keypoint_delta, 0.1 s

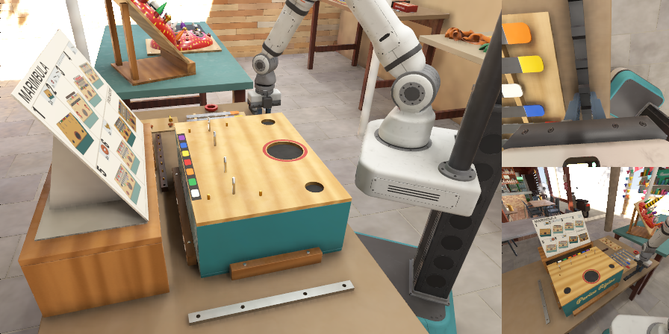R 54 594 1243, 0 100 0, 96 0 26, 17. Base. Camera 609, 1 53 85, 100 -1 0

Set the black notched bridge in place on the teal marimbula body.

R500493500516500504484501496
